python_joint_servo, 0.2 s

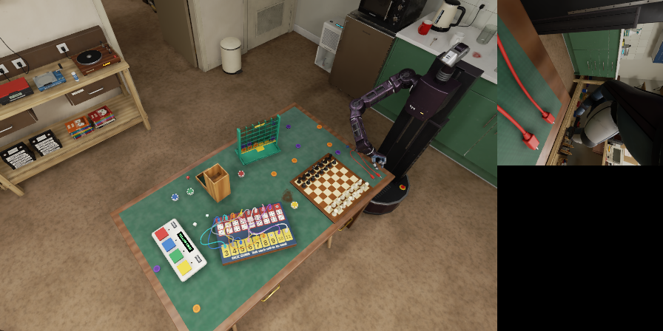R joints 56 24 -81 81 115 -64 -142, 411 71 65, 18 67 -72, -97 25 -1, 12, tips 12 22 104, 13 57 105, 6 36 62, -8 34 55, -18 32 50. Torso joints 664. Base. Camera 1661 387 1472, -35 -47 -81, -80 60 0
arm.servo_j([0.973, 0.416, -1.411, 1.407, 2.015, -1.123, -2.487])
arm.gripper.move(0.012)
arm.move_thumb(0.012, 0.022, 0.104)
arm.move_index(0.013, 0.057, 0.105)
arm.move_middle(0.006, 0.036, 0.062)
arm.move_ring(-0.008, 0.034, 0.055)
arm.move_little(-0.018, 0.032, 0.050)
torso.move(0.664)
base.move(0.000, 0.000, 0.000)

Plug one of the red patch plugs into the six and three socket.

arm.servo_j([0.980, 0.423, -1.406, 1.422, 2.018, -1.130, -2.474])
arm.move_index(0.012, 0.057, 0.105)
arm.move_middle(0.005, 0.036, 0.062)
arm.move_ring(-0.008, 0.033, 0.055)
arm.move_little(-0.018, 0.032, 0.049)
